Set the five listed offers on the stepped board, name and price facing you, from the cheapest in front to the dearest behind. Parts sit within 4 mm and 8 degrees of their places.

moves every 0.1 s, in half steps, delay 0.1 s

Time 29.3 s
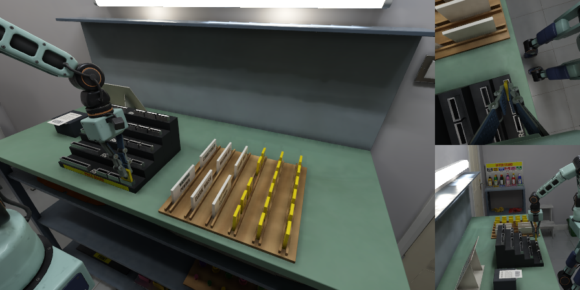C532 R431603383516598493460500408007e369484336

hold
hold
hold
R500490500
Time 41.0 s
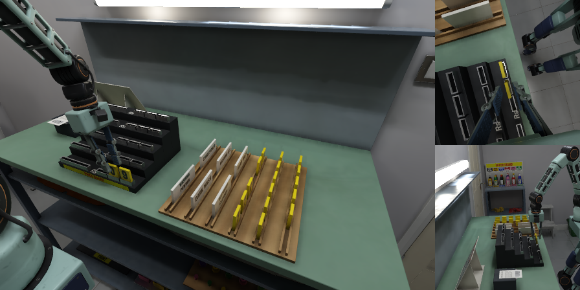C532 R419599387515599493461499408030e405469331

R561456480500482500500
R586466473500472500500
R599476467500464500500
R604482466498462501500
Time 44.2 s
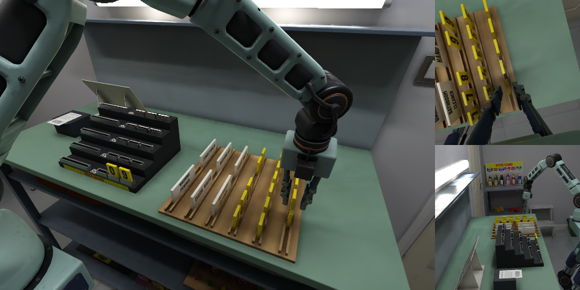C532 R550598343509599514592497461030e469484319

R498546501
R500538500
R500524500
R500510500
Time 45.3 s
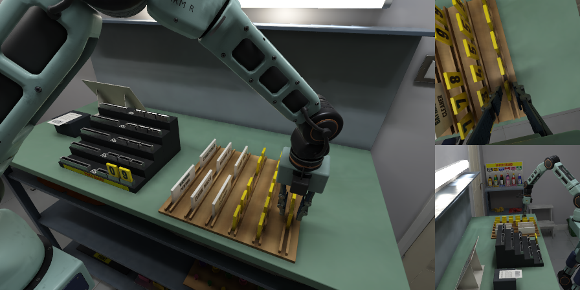C532 R550607343509599514592497461030e472488320

hold
hold
hold
hold
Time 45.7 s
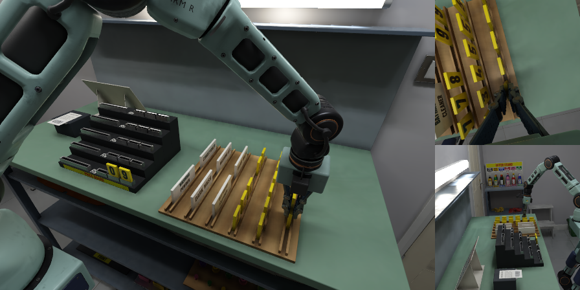C532 R550607343509599514592497461007e472488320

hold
Re497502512
Re492506529
Re491508537
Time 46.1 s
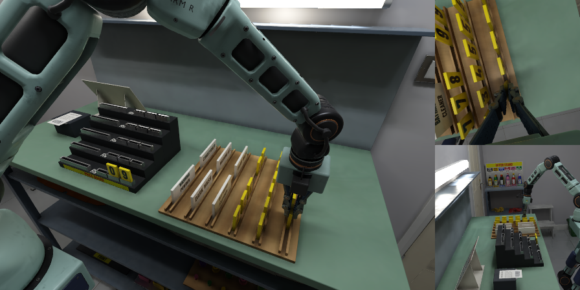C532 R550607343509599514592497461006e472488321

Re491510540
R500500500500500500500e491512540
Re490514539
R500484500
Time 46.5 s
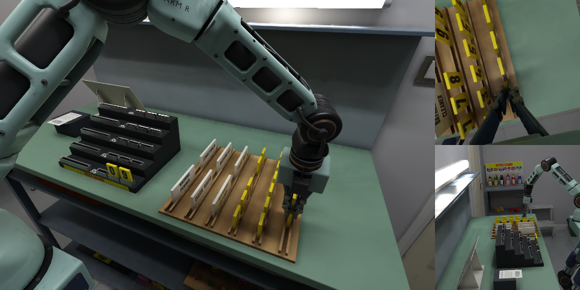C532 R550607343509599515592498461006e470490329

R498462501
R484440500
R463428499
R436430500498508501500
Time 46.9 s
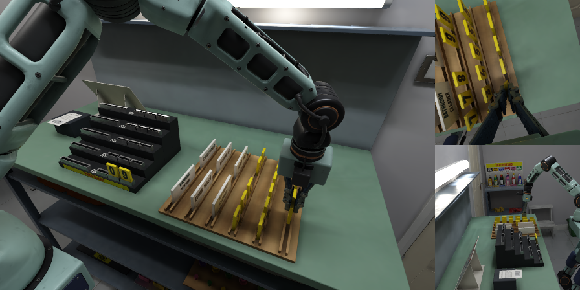C532 R549599344509599515592497461006e465487331

R413440503500518503500
R398454504498528501500
R396464504498534501500
R391472507500536503500
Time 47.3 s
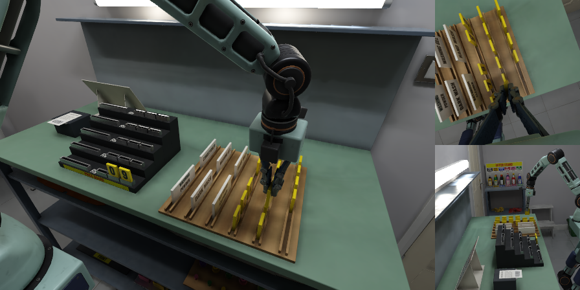C532 R531586344511598514586497450006e447474326

R392478509500534503500
R391482510498534501500
R390484513498536501500
R392488514500536503500
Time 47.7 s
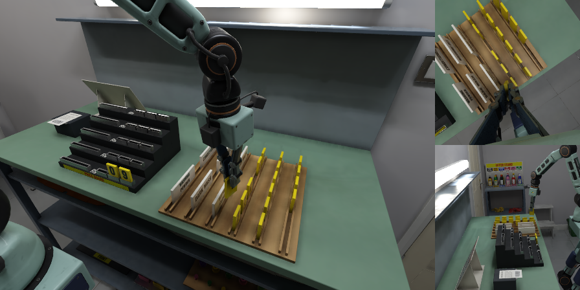C532 R507580346514598511570498428006e427464314

R390490516500536503500
R390492519498536501500
R392494522498536501500
R393496523500536503500
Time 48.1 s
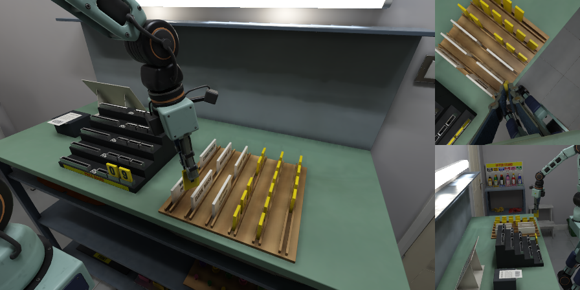C532 R483578350516598507548498412006e419461294

R392498524501536502500
R393500529501536502500
R392502532501536502500
R500500500500500500500
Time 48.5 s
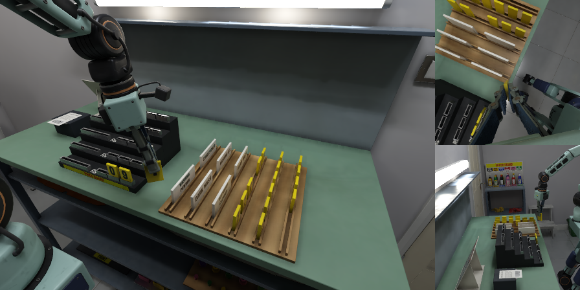C532 R459578356518598503523499403006e417461286

hold
hold
hold
hold
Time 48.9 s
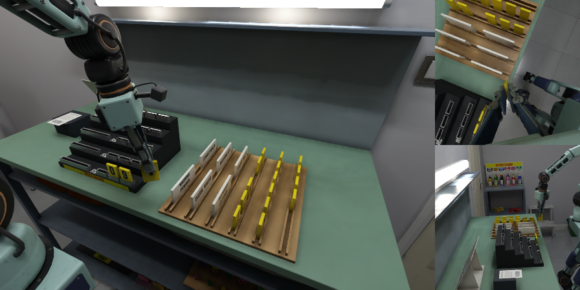C532 R460578355517598503524499403006e417461286

R502500503
R500500500
R499500498
hold
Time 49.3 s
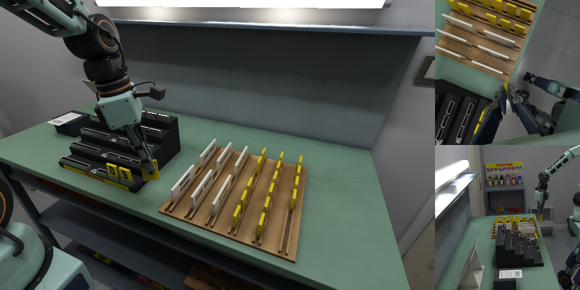C532 R459578356518598503523499403006e416461286

hold
hold
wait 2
Re511502494
Re520502489
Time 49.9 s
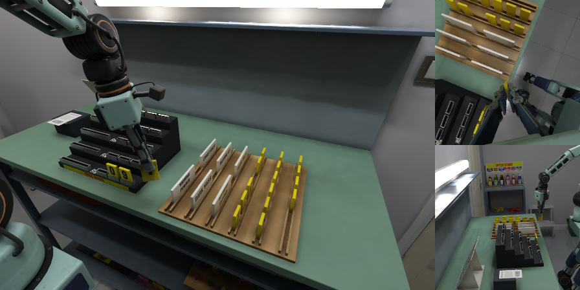C532 R459578356518598503523499403006e416461286

Re521502491
Re521502491
Re523504490
Re524504489
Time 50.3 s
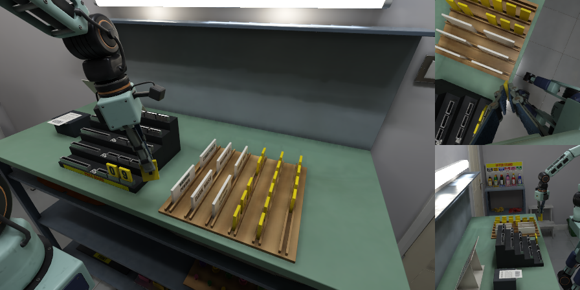C532 R459578356518598503523499403006e421462284

Re527504489
Re528506488
Re528506488
hold
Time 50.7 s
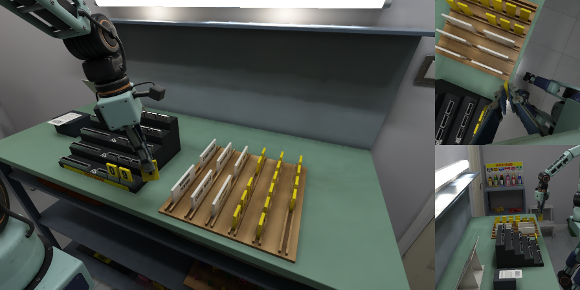C532 R459578356518598503523499403006e427463281

hold
hold
R503500520
R506500543
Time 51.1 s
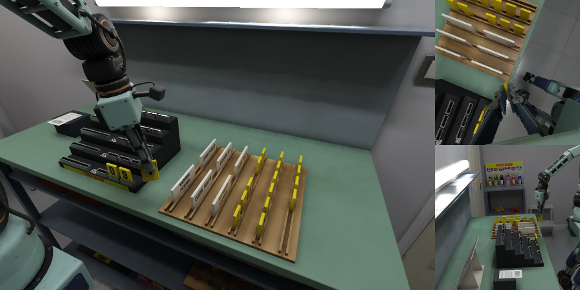C532 R459578356518598503523499403006e429463281

R500502571500508500500
R488502591500518500500
R466500596500526500500
R446500589502530499500e423514599
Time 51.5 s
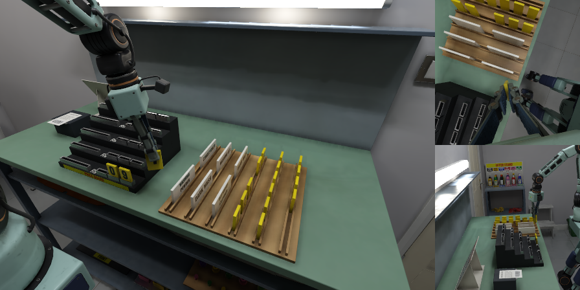C532 R459578370518598501517498401006e418461301

R426502571503532500500e437516568
R409500556503534500500
R399500540501534502500
R395500525501532502500
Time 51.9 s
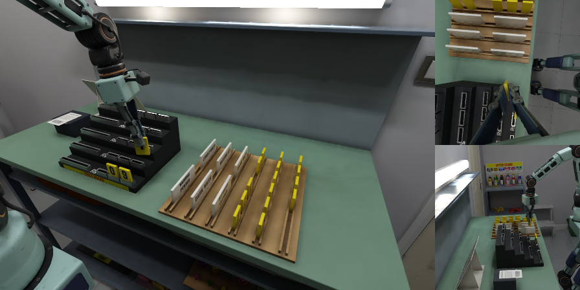C532 R444578387519598497492499400006e402465318

R396502516501532502500
R396506511501532502500
R403516510501526502500
R417530507501516502500
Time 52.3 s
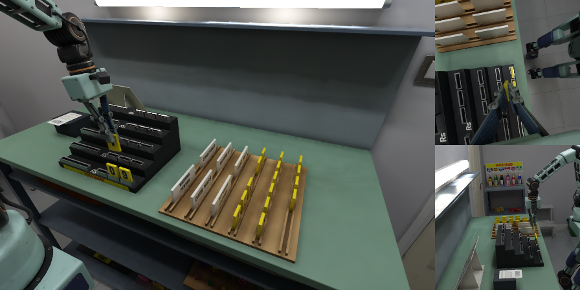C532 R420578392517598494468500405006e394467320

R443558505501508502500e453524527
R468580502
R488574502
R500554500
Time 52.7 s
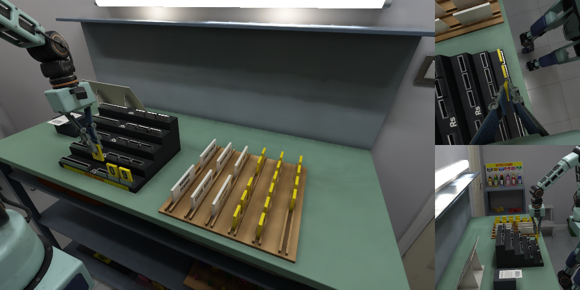C532 R407590393516598493460500408006e383472326

R502528499
hold
hold
hold
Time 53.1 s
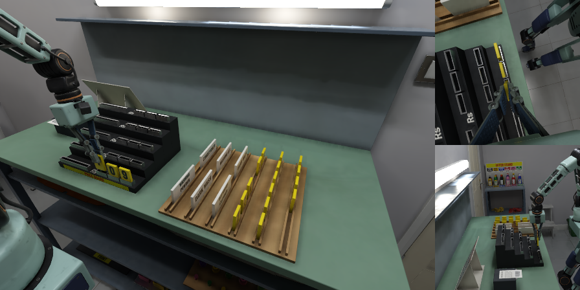C532 R407598393516599493460500408006e381474330

hold
R501504502
R501508504
R500510503
R500510500
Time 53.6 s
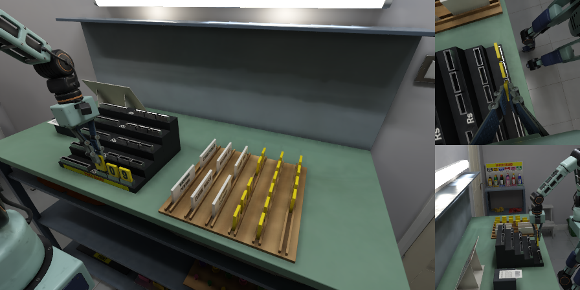C532 R407598393516598493461500408006e381475330

R502512499
R500512500
R500510500
R500510500
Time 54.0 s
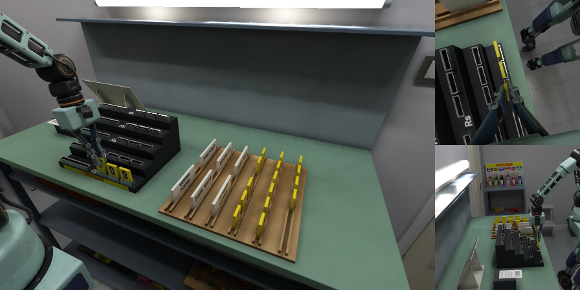C532 R407601393516598493460500408006e380476332

R500512500
R500512500
R500508500
hold
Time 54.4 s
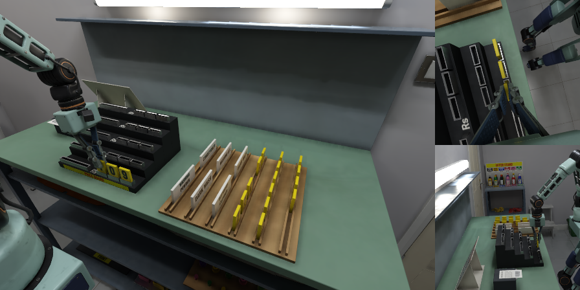C532 R407603393516598493461500408006e379477333

hold
hold
hold
R500500500500500500523
hold
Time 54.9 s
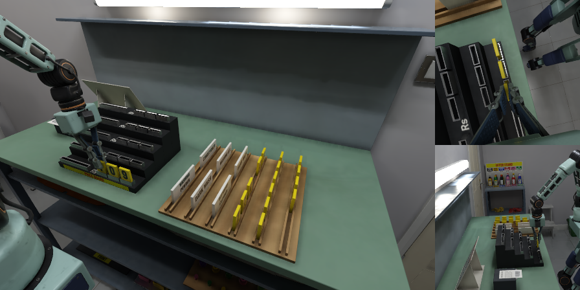C532 R407604393516598493461500408007e379477333

hold
hold
hold
hold
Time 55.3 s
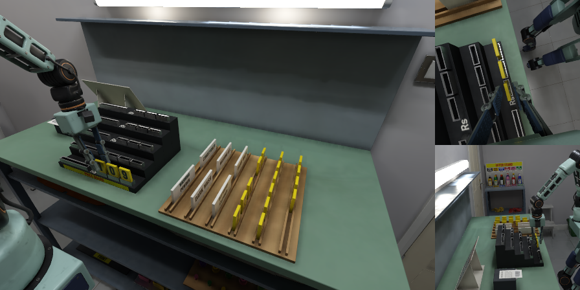C532 R407604393516598493461500408030e379477333

R500498500
R500482500
R503462500
R515442503500492500500
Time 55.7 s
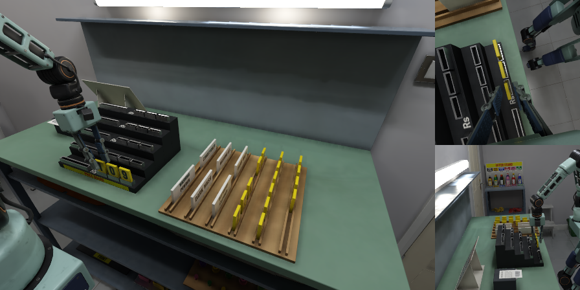C532 R407601393516599493460500408030e380476332

R534430504498484501500
R558432505498474501500
R577442508500468500500
R587454510499464498500
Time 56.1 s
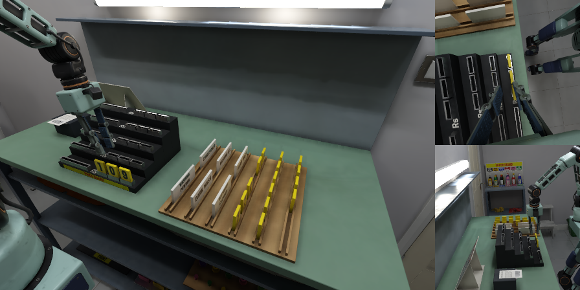C532 R416587394516599495475500403030e388470326

R593462511499464498500
R596470511500464500500
R597474510500464500500
R598478511500462500500
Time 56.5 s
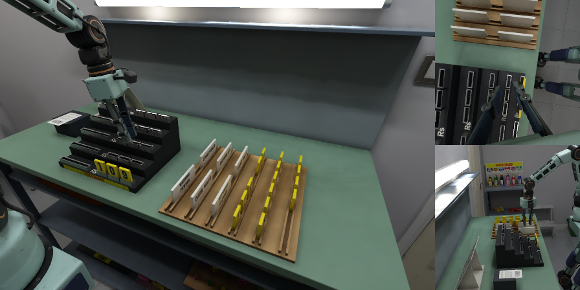C532 R437579396517599500502499400030e399467324

R600482510499462498500
R600486510499464498500
R598490511500464500500
R598492511502464499500
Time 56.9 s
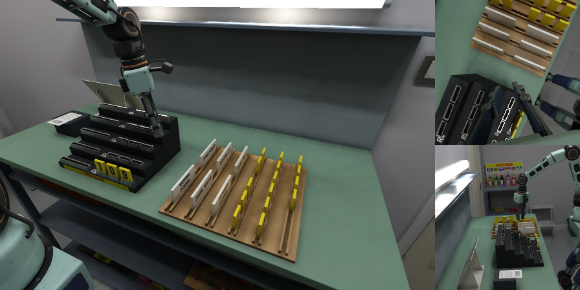C532 R459575398516599503529498404030e406467327

R600494510502464499500
R599496509500462500500
R600500510500462500500
R600504510502464499500
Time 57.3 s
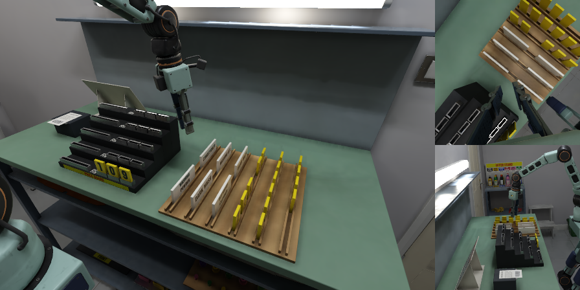C532 R481574400515599507555498416030e415470334

R600508510502464499500
R599514509502464499500
R597520510502464499500
R594530510502464499500
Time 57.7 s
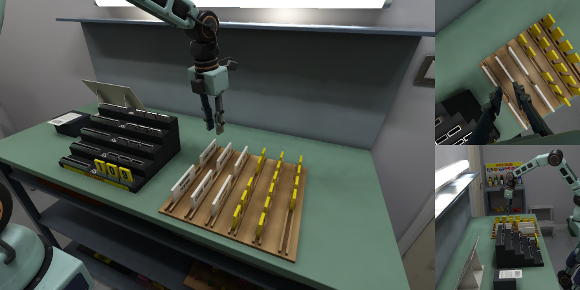C532 R503576402512599511575498434030e429475341

R587542507502464499500e568544531
R575558507502466499500
R553566506502472499500
R531560504503484498500
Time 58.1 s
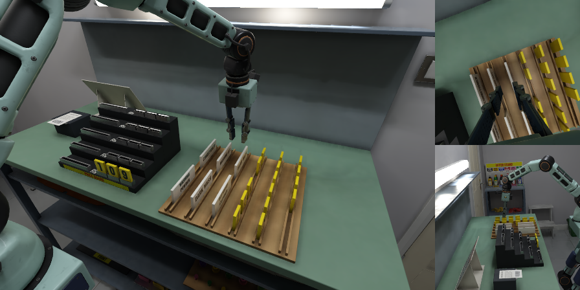C532 R521587404508599513590498456030e444486348

R512546503
R501526502
R500508500499500498500
hold
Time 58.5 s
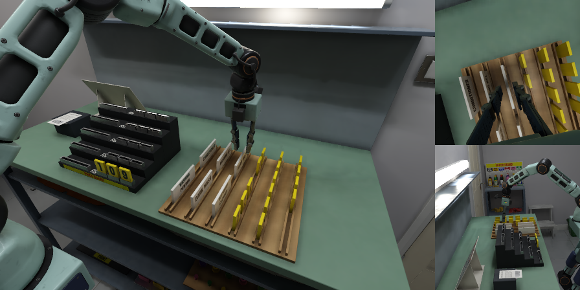C532 R524595404509599515592498460030e450490350

hold
R500514500
R498530501
R498542501
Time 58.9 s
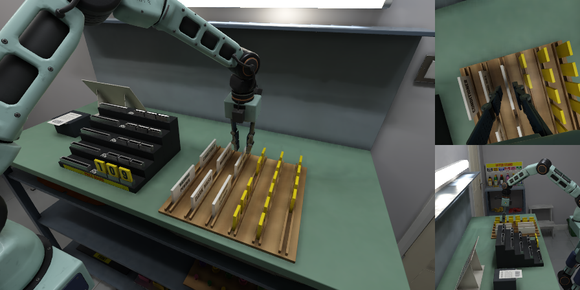C532 R524597404509599514592497461030e450491351

R501546502
R500536500
R500522500
hold
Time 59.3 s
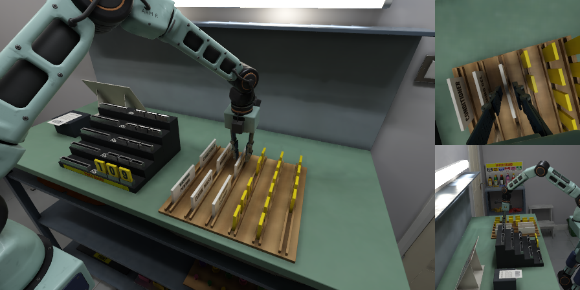C532 R524606404509599514592497461030e452494353

R500504500
hold
R500500500501500502470
hold
hold
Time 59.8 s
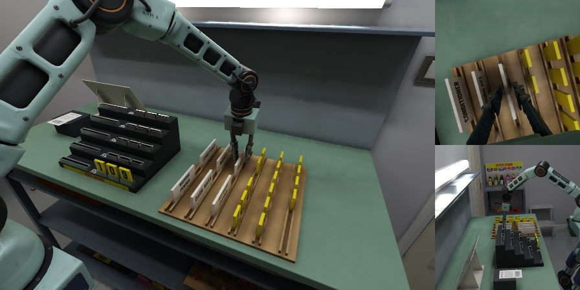C532 R524607404509599515592498461029e453495353

hold
hold
hold
hold
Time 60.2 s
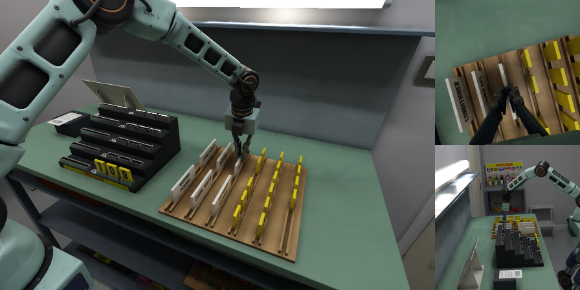C532 R524607404508599515592498461007e453495353

hold
R500490500
R500472500
R493448501500504500500
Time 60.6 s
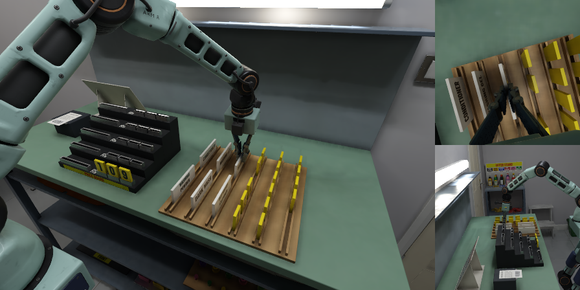C532 R524606404508599515592498461007e453494353

R480426501500510500500
R457420501499518498500
R432430501499526498500
R413444500498530501500
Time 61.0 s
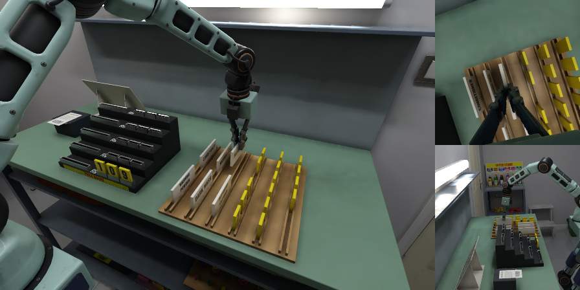C532 R519592404510598515588498453007e445487349

R406458500498530501500e419462482
R402468501498530501500
R396476501498532501500
R398482500498532501500
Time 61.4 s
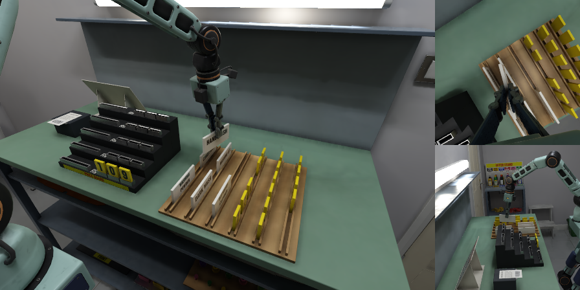C532 R499581405513598513575498434007e428477344

R396486501498530501500
R394488502498530501500
R396492501498532501500
R396496501498532501500
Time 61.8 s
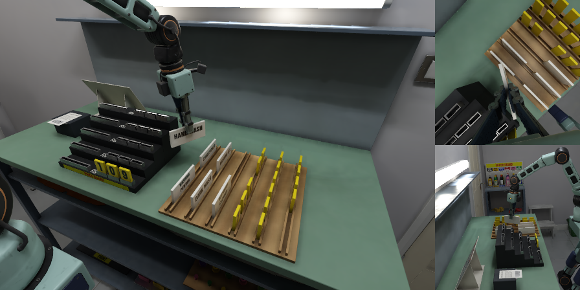C532 R476578405516598509558498419007e414472337

R396496501498532501500e448494480
R396498501498532501500e449496484
R393500500500532500500e454498483
R396502501500532500500e456500484
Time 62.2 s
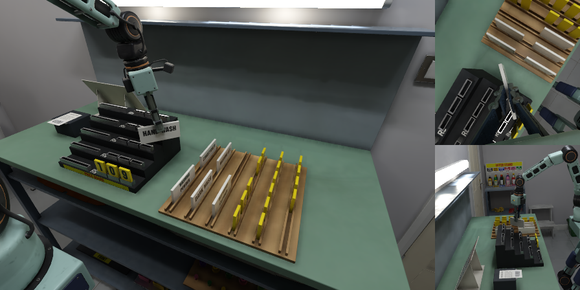C532 R453577405517598505537498407007e403470332

R396504501501530502500e459504489
R396508501500530503500
R395510499498532501500
R396510501500532500500
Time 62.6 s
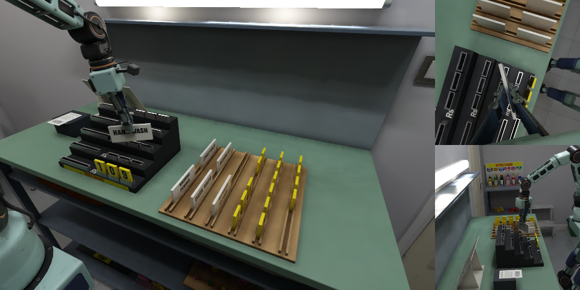C532 R429578406517598502514499401007e393470329

R397512502500532500500
R396516501500532500500
R396520501500532500500
R396524501501530502500
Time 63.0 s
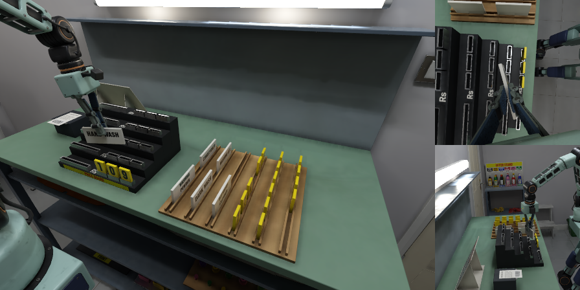C532 R406581406518598497489499401007e382474329

R402530501501530502500
R407538502500528500500
R422548501500524500500
R443548499501516502500
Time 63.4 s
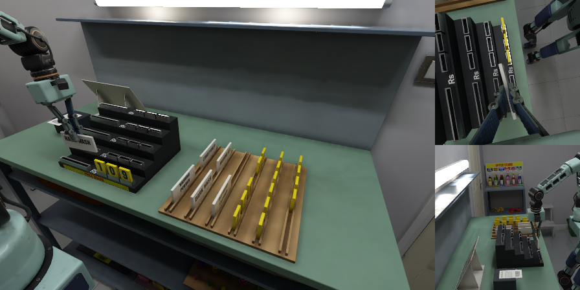C532 R384587406517598494467499406007e371481331

R470540501
R490524500501502502500
R500510500
hold
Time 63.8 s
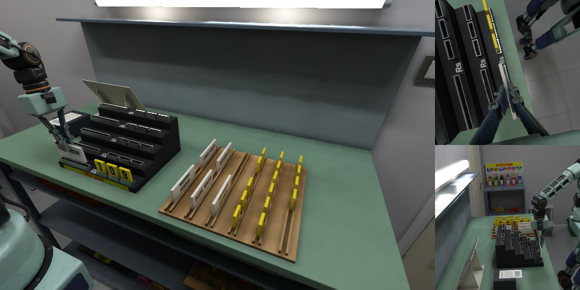C532 R376596406516598493460500408007e365486334

hold
R500502500
R498506501e492508503
R500510503e492508503
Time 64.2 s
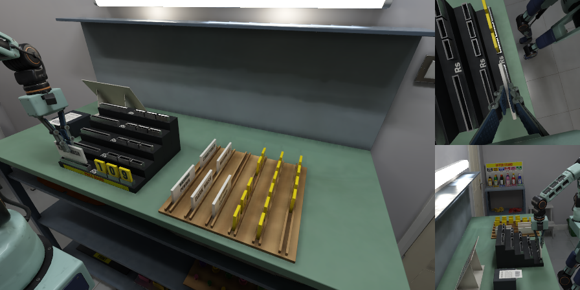C532 R376597406516599493460500408007e365486334

R500510503e497506505
R501512502e497504505
R500512500e498504504
R499510498e498504504
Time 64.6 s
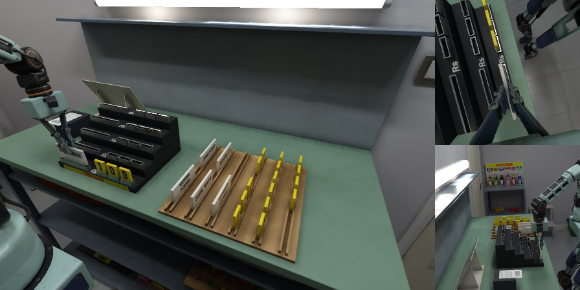C532 R376599407516598493460500408007e364487335

R500510500e497504502
R500512500e497506502
R500512500e498506504
R500510500e498504504
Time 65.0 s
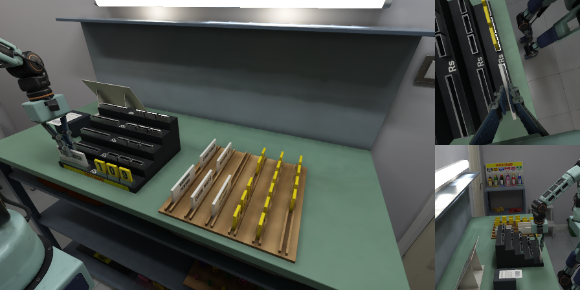C532 R376602407516599493460500408007e363488336

R500510500e498504504
R500508500e498504504
Re498502501
R500502500500500500500
